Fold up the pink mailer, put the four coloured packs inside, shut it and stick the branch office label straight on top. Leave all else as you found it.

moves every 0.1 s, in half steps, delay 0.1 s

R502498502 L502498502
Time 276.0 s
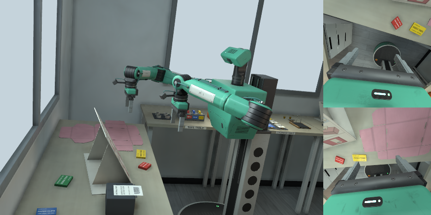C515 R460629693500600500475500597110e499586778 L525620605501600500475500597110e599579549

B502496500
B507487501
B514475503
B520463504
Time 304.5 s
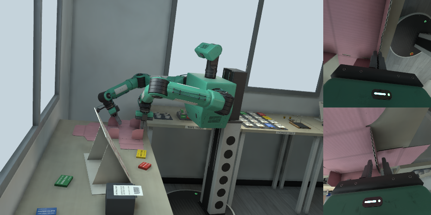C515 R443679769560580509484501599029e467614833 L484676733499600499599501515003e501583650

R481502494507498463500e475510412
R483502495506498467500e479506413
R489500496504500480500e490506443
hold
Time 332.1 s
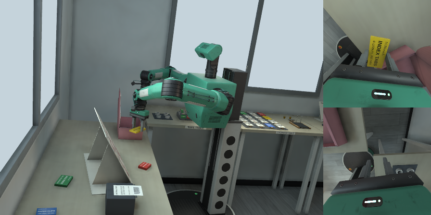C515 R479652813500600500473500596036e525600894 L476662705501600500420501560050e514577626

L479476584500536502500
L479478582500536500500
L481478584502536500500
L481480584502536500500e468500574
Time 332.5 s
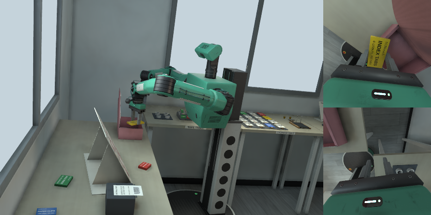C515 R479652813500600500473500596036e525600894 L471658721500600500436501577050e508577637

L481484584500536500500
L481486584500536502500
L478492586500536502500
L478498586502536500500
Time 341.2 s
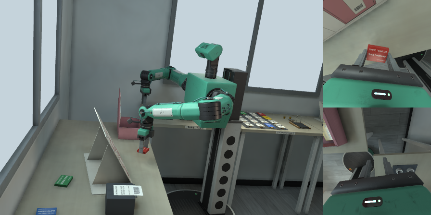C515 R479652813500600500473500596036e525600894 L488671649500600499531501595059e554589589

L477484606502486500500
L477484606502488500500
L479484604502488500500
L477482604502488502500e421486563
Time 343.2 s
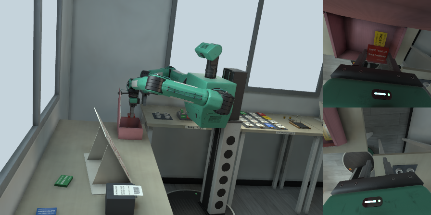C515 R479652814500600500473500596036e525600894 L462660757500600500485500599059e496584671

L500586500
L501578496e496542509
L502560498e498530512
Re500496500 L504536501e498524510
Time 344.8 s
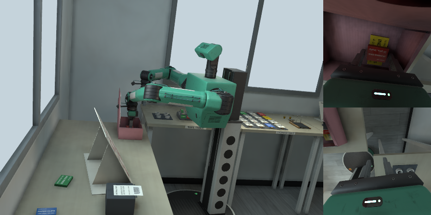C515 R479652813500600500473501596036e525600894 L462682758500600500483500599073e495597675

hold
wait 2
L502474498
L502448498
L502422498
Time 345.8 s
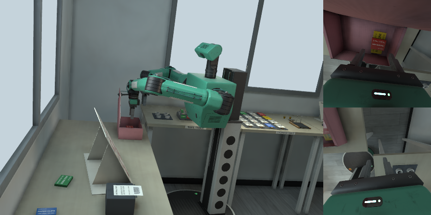C515 R479652814500600500473501596036e525600894 L463659756500600500483500599073e496585672

L545462423500498500503
L551480412500496500500e524474413
L553490410
L555494408498496500500
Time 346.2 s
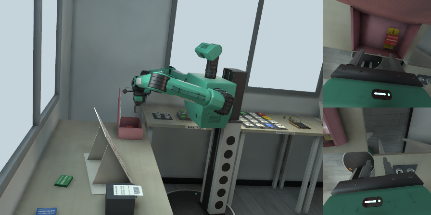C515 R479652813500600500473501596036e525600894 L472651739500600500481500598076e501577656

L553496410
L553494410500498500500e542488414
L553494408500496500500e548488415
L554494406e554490414
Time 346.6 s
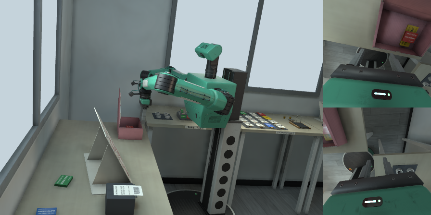C515 R479652813500600499473501596036e525600894 L483650720499600500479500598076e509574636

L553496408498496498503
L553496410
L553496410500496500500
L553494408500496500500
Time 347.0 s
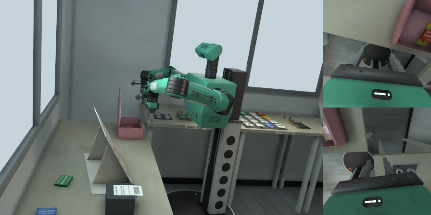C515 R479652813500600499473501596036e525600894 L495649701500600500477500597079e522573617

L553494408e585502424
L553494410498496500500
L550494414
L542494428
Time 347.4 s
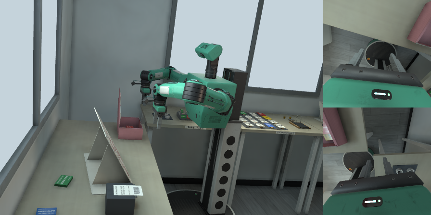C515 R479652813500600499473501596036e526600894 L506648682499600500474500597079e541574600

L532496447500498498500
L517498473
hold
hold
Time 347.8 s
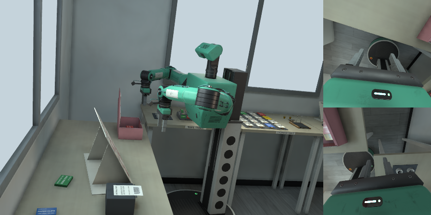C515 R479652813500600500473500596036e525600894 L511648672500600501473499596079e555577591

hold
L502498498
hold
R502496498 L502496498
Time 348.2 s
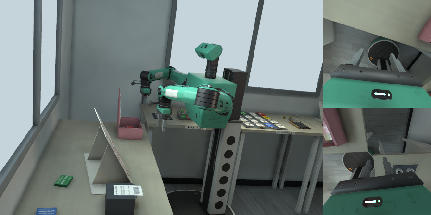C515 R479652813500600500473500596036e525600894 L511648672500600500473500596079e555577591

R502488500e498486500 L502488500e498484502
R502476500e498474500 L502476500e498472502
R502464498e496462499 L502466500e498462502
R502454498e496458499 L504458499e500460502
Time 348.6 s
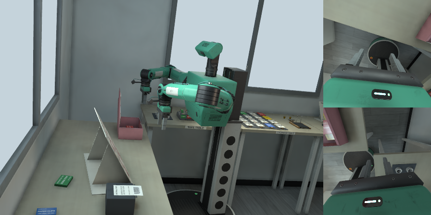C515 R479647813500600500473501596036e525595894 L511643672500600500473500596079e555572592

R502444500e496454499 L502446498e500454500
R502444500e498454500 L502444498e500454500
R502452498e496454499 L502452500e498456502
R502458498e496454499 L502458500e498458502
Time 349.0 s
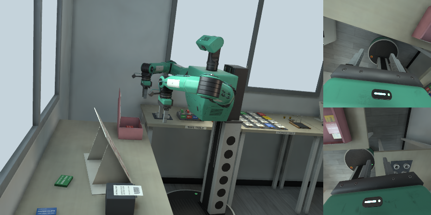C515 R479637813500600500473501596036e525588894 L511633672500600500473500596079e555564591

R502458498e498456500 L502460498e498460502
R502456500e498456500 L502458498e498460500
R504456501e498454500 L504456499e498458502
R502452498e496452499 L504452501e498454502
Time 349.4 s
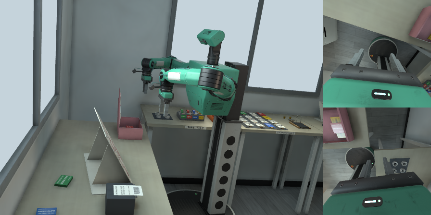C515 R479628813500600500473500596036e525579894 L511624672500600500473500596079e555555592

R502454498e496452499 L502454500e498454502
R502456500e496454499 L502456498e498458502
R502454500e498454500 L502456498e498456500
R502452498e496452499 L502452498e498454502
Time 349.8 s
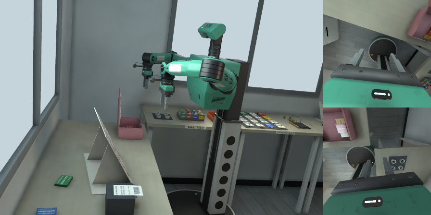C515 R479618813500600500473500596036e525569894 L511614672500600500473500596079e555545592

R502452498e496452499 L502452500e498454502
R502456498e496454499 L502456500e498458502
R504464501e498458500 L502464498e496462501
R502474500e498464500 L502476498e496470499
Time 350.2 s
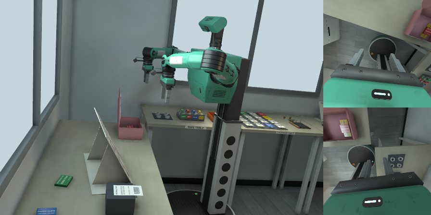C515 R479608813500600500473500596036e525557894 L511604672500600500473500596079e555533592

R502486498e496480499 L504488499
Re496494499
hold
hold
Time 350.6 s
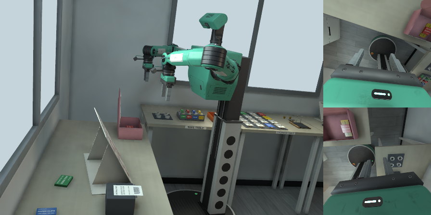C515 R479607813500600500473501596036e525555894 L511603672500600500473500596079e555531591

hold
B500501499
L502498500 B499504494
B498511485
B497518475
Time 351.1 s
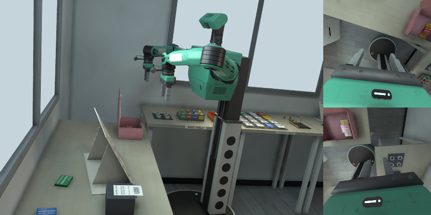C515 R480607814500600499474501596036e527555894 L511603673500600500474500597079e554531591

B495525466
B494532457
B494538449
B493543442
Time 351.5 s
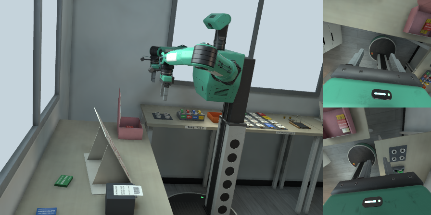C515 R494606815500600499485501599036e546555890 L508602671500600500485500599079e544531586

B492547436
B492551430
B493555424
B492557423
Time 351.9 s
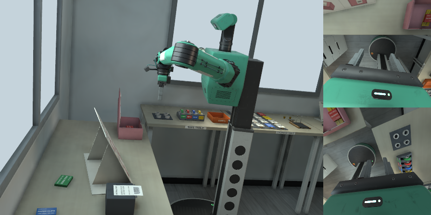C515 R518607814500600499505501600036e583555878 L504602670500600500505500600079e522531580

B492559421
B492560419
B492559419
B492558420
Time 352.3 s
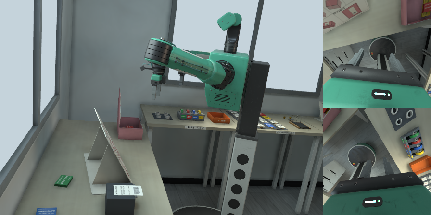C515 R546606806500600499529501596036e624555853 L497602670500600500529500596079e494531578

B492557422
B492555426
B492551431
B493546436
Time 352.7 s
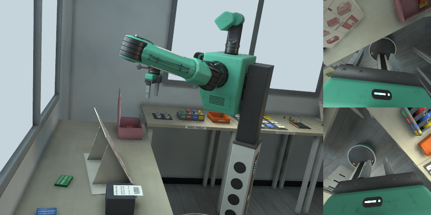C515 R570606793500600499550501587036e657555820 L492603671500600500550500587079e467531583

B493541443
B494536451
B495531459
B496524467
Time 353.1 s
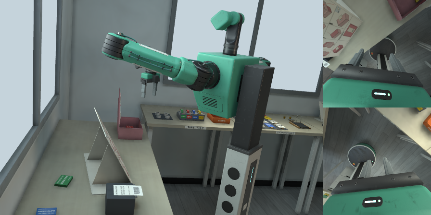C515 R585606780500600500563500577036e677555790 L488603673500600500564500577079e448531590

B497517476
B498510486
hold
hold
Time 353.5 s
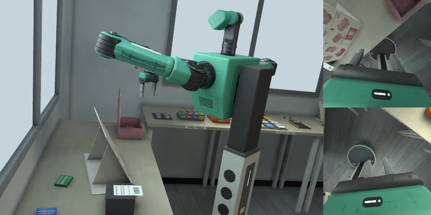C515 R590606774500600500568500573036e683555777 L486603673501600500568500573079e440531595

hold
hold
hold
L483494481500502500500
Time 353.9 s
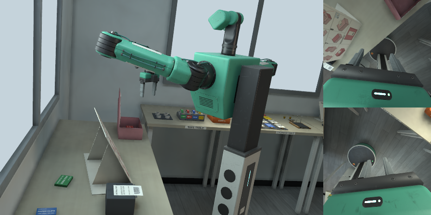C515 R590606775500600499568501573036e684555776 L487602674500600500568500573079e440531595

L465490467500506500503
L443492447500510500500
L427496434500514500500
L418500426500514500500e528534391
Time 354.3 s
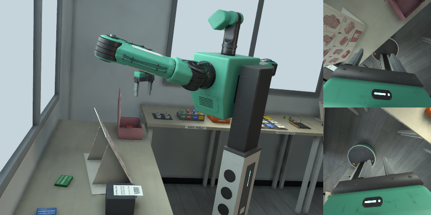C515 R590607775500600499568501573036e684555776 L478601666501600500572500569082e441534584

L418500426500514502500
L420498428500514502500
L420498428500514500500
L420500428500514500500
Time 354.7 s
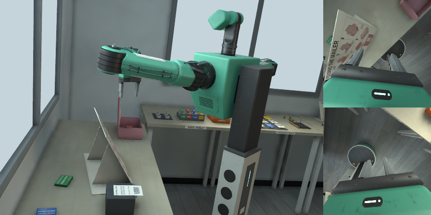C515 R590606774500600499568501573036e684555776 L460601651501600500579499561082e449543560

L418502426500516502500
L420502426498516502500
L422504427498514502503
L424508425500514502500
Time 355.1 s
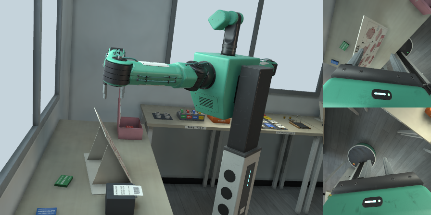C515 R590606774500600500568500573036e684555777 L442602635501600500586499551082e458551545

L427512424500516502500
L428516424500516502500
L433522423500516502500
L437530421500516502500
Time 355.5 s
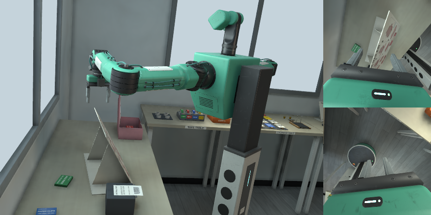C515 R590606774500600500568500573036e684555777 L426605619501600500591499541085e466556536

L441538420500516502500e529520477
L450546420500516502500e528520479
L458552419500516502500e526520480
L465558423500516502500e526516480
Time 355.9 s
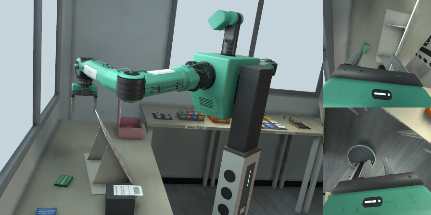C515 R590606774500600500568500573036e684555777 L414615601500600501596499529085e472561530

L473566424498516502500
L481570425498516500500
L487574428500514500500
L488578431500514502500
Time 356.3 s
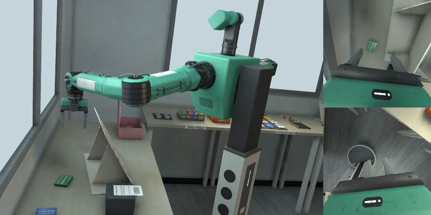C515 R590606774500600500568500573036e683555777 L408630585501600500598499518085e478563526

L489576435500514502500e514510492
L490578441500514502500
L491582450500514502500
L493586460500514500500e473474515
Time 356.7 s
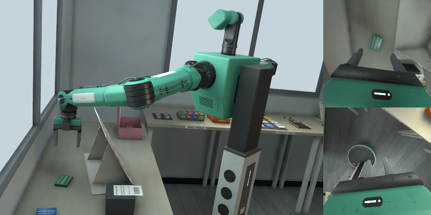C515 R590606774500600500568500573036e683554777 L406648571500600500600500507085e481565524

L494586475500512500500e461466525
L500586490500510502500e453476532
L500576498500510502500e457488533
L502550500e469496525
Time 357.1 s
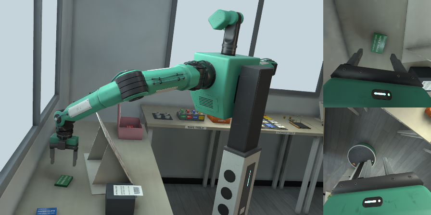C515 R590606774500600500568500573036e683554777 L405667567500600500600500498085e473559529

L502522500500502500500
L504506499
L504500499
hold
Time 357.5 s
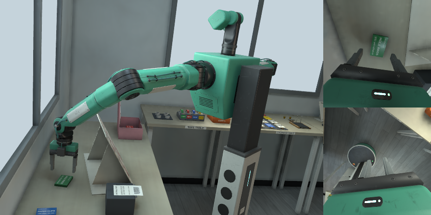C515 R590606774500600500568500573036e683554777 L405672566500600500600500496085e469559532

L502498500
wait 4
L502498500
L504498503
hold
hold
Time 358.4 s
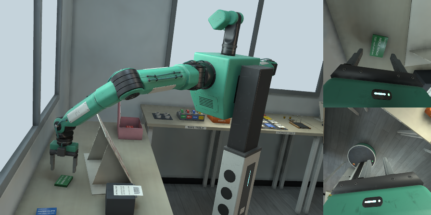C515 R590606774500600500568500573036e683554777 L405672567500600500600500496085e469559532

hold
L504514501500502500497
L508530501
L508542503500502500500
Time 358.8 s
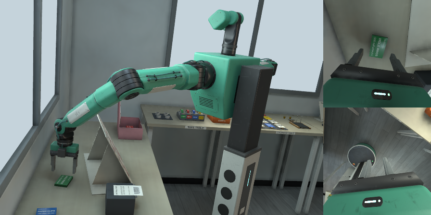C515 R590606774500600500568500573036e683554777 L406676567501600500600499496082e467559534

L506546503
L504542501
L502532500
L502516500e492508511
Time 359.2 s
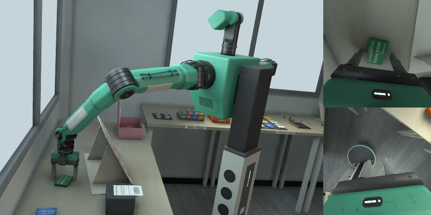C515 R590606774500600500568500573036e683554777 L406685567501600500600499495082e462561539

Le500506502
hold
L502498500502502500470
hold
